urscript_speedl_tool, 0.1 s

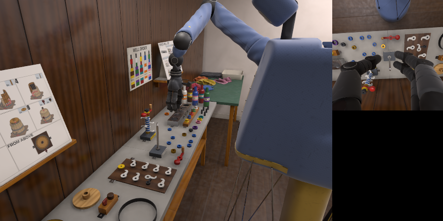R 49 417 1118, 0 100 0, -46 1 -89, 33, tips 0 -28 176, 15 27 178, -15 27 178. Base. Camera 736, 0 36 93, 100 1 0

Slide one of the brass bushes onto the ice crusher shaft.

speedl(in_tool([-0.019, -0.038, 0.225, 0.01, 0.03, -0.17]), a=5)
rq_move(201)
set_thumb([0.000, 0.000, 0.000])
set_index([0.000, 0.000, 0.000])
set_middle([0.000, 0.000, 0.000])
set_base([0.000, 0.000, 0.00])
